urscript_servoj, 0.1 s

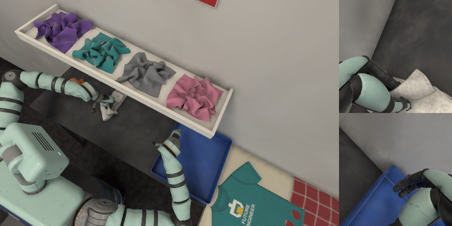R joints 46 81 -2 120 95 -99 72, 556 -338 906, 9 0 -100, 100 -1 9, 68, tips 12 -1 105, 18 79 105, 3 79 105. L joints 112 59 -83 107 99 -71 64, 568 64 845, -11 8 -99, -82 55 14, 6, tips 12 -26 106, 18 -44 106, 3 -45 107. Torso joints 99. Base. Camera 238 -366 1776, 45 11 -89, 45 -88 12
servoj([0.7953, 1.4110, -0.0347, 2.0877, 1.6626, -1.7212, 1.2610]) # right
rq_move(41) # right
set_thumb([0.012, -0.001, 0.105]) # right
set_index([0.018, 0.079, 0.105]) # right
set_middle([0.003, 0.079, 0.105]) # right
servoj([1.9502, 1.0305, -1.4476, 1.8741, 1.7324, -1.2391, 1.1154]) # left
rq_move(236) # left
set_thumb([0.012, -0.026, 0.106]) # left
set_index([0.018, -0.044, 0.106]) # left
set_middle([0.003, -0.045, 0.107]) # left
set_torso([0.099])
set_base([0.000, 0.000, 0.0000])

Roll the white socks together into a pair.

servoj([0.7966, 1.4134, -0.0325, 2.0879, 1.6664, -1.7218, 1.2615]) # right
set_index([0.018, 0.080, 0.105]) # right
set_middle([0.003, 0.080, 0.105]) # right
servoj([2.0181, 0.9632, -1.4891, 1.7495, 1.9594, -1.3634, 1.0303]) # left
rq_move(255) # left
set_thumb([0.013, -0.039, 0.103]) # left
set_index([0.017, -0.038, 0.104]) # left
set_middle([0.004, -0.039, 0.104]) # left
set_base([0.000, 0.000, -0.0001])
